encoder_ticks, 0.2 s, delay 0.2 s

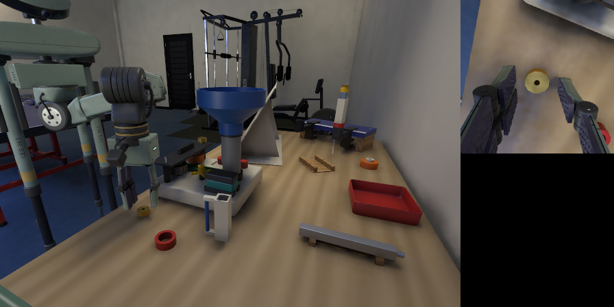R joints -41 104 88 80 76 94 11, 809 3 43, 0 0 -100, 77 64 0, 43. Torso joints 545. Base. Camera 1266 -189 313, -65 68 -34, 72 69 0
1579,3235,3052,2957,2914,3122,2172,43,545,0,0,2048

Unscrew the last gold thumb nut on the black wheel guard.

1550,3287,2991,2946,2887,3205,2436,49,545,0,0,2048
